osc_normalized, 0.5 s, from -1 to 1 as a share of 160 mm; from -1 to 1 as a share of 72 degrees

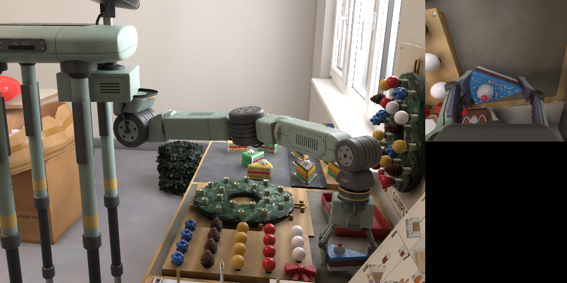R 736 -470 32, 0 0 -100, 96 -29 0, 83. Base. Camera 412 -1306 553, 3 96 -29, 100 -3 1

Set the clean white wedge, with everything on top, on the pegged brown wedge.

[-0.002, -0.001, 0.151, 0.000, 0.000, 0.000, -0.28, 0.000, 0.000, 0.000]
